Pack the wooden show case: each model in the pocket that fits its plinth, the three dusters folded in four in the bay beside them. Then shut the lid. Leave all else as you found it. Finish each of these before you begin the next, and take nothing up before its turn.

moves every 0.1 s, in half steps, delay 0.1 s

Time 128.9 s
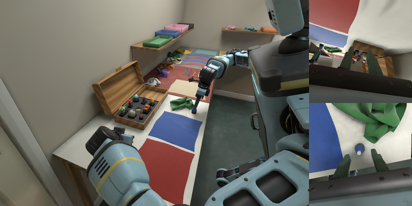C533 R568632454487599506541500591046e632569503 L473622369516568571402500522033e515579272

R496528499498526499500
R494532498500524500500
R496532499500518500500
R497532500500510500500
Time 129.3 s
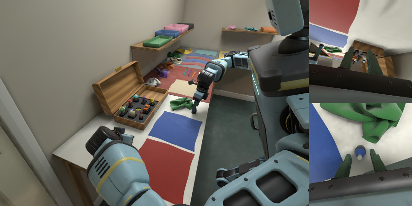C533 R567639454489599507556500583046e630572502 L473622369516568571402500522033e515579272

R497530500
R498526499e494504498
R498518499
hold
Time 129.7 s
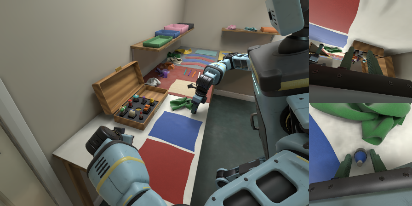C533 R567644454489599508557500582046e628574501 L473622369516568571402500522033e515579272

R500504500
R500500500500500500480
hold
hold
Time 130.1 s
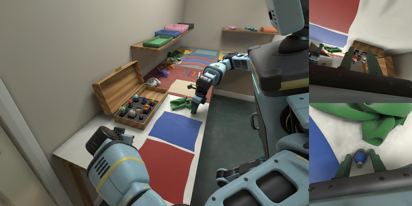C533 R567644454489599508557500582032e628574501 L473622369516568571402500522033e515579272

R500500500
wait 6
R498480499 L503500500499506502500
R494458498 L508500499497514505500
R482436497 L512498496494522508500
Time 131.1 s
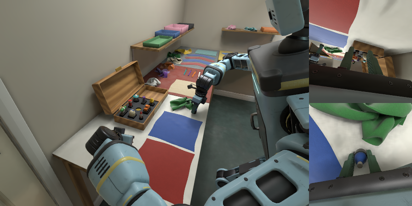C533 R566641453489599508557500582031e628573502 L474622369517569570403499525033e515579273

R469424495 L515498496493526510500
R449426493500496500500 L517498497490528510500
R432438492500492500500 L518500495490530510503
R422448492500492500500e428486488 L516498494492530511500
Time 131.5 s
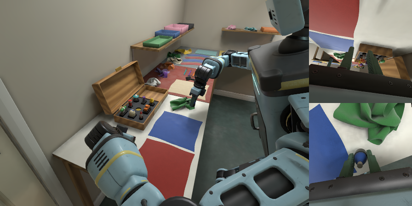C533 R558626452489599507556500583031e619569501 L477621368525574562410494543034e513577276

R416454490500494500500e425486484 L515498496493530510500
R413460492500494500500e424488479 L516498494491530509500
R410466493502494501500 L515496493490530510500
R409478495502492501500 L516500494490530510500
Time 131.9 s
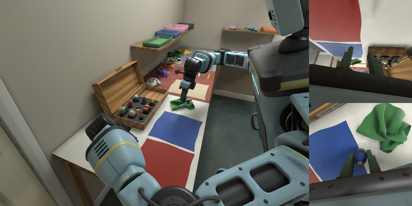C533 R540617451489599507551500586031e603567497 L480621367532580551422491562036e511575279

R407484493500492503500 L515498496492530511500
R406492495499492502500 L513498495492530511500
R403496496500494500500 L516498494490530510500
R405498497502494501500e433490456 L516498494490530510500
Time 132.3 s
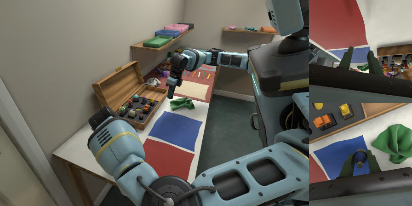C533 R520614449489599506546500589031e588567489 L484621366535585538439490579036e510573283

R405500497500494503500e437488454 L513498495493530510500
R403500498500494503500 L512498494493530510500
R402498497500494503500 L513498495490528510503
R403498496500492503500 L513498495490528510500e492482514
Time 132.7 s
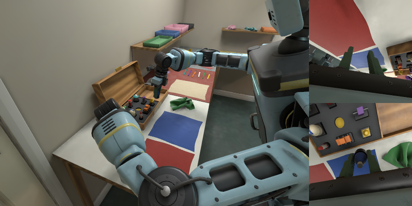C533 R500614448488599505542500591031e574564477 L486620364535590525459491591036e508571286

R405502497500492503500 L513498495490530510500
R416520498 L512496494493530510500
R428538498502496501500 L512498494493528510500
R453556501 L511498495493526510500
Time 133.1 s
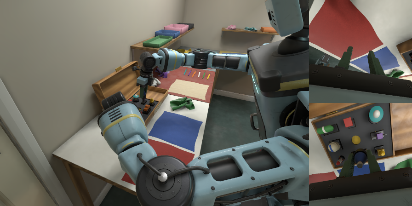C533 R481616447488599504538500592031e562564460 L489620363532594512480494598039e507569289

R477564501 L511498495490528510500
R493560503 L511498495491524509500
R499544502 L508496499495518507500
R500524500 L504498498498510503500
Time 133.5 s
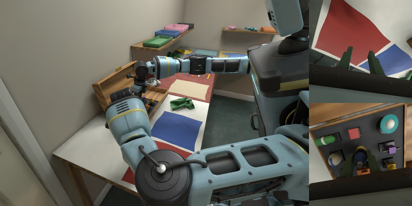C533 R476628447488599505537500593031e560569453 L491619362527596501498499600039e507567291

L501500498
R502502501
R502502501 L500500500500500500500
hold
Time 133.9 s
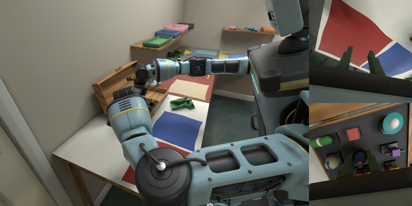C533 R476630447488599505537500593031e560569453 L492619362526597500501500600039e507567291

hold
R500502500
R501506498
R502508497
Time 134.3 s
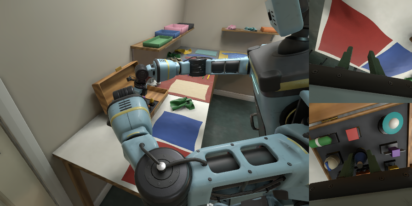C533 R476630447488599505537500593031e560570453 L492619362526597500502500600039e507567291

R503510495
R504510498
R501510498
R501508498
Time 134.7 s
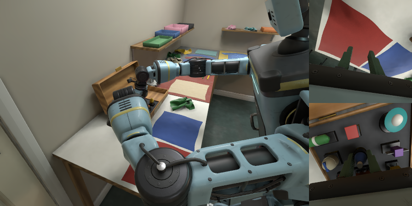C533 R477633446488599505537500593031e560571454 L492619362526597500502500600039e507567291

R501510498
R500510500
R500510500
R500510500
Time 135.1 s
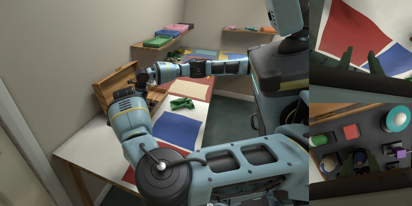C533 R477635446488599505537500593031e560572453 L492619362526597500502500600039e507567291

R500512500
R500510500
R500506500
hold
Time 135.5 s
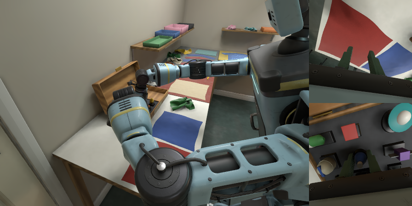C533 R477637446488599505537500593031e560573452 L492619362526597500502500600039e507567291

hold
R500500500500500500513
hold
hold
hold
